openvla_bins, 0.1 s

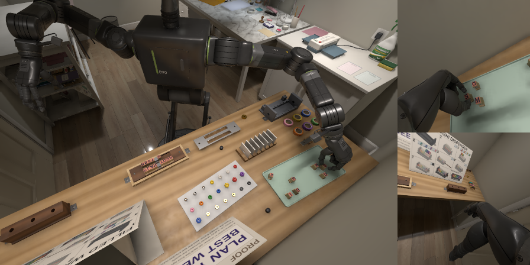R -547 -132 657, 0 59 81, -15 80 -58, 96, tips 15 -12 123, 21 106 124, 4 106 125, -13 107 122, -28 104 102. L 516 130 718, 3 62 79, -63 -60 49, 9, tips 15 -29 124, 15 -65 126, 6 -43 74, -10 -40 66, -21 -39 59. Base. Camera 694, 0 -59 -81

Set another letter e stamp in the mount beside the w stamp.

128 128 128 128 128 128 255 128 128 128 128 128 128 128 128 128 128 128 128 128 128 128 128 129 129 128 128 128 25 128 128 128 128 128 128 128 128 128 128 128 128 128 128 128 128 128 128
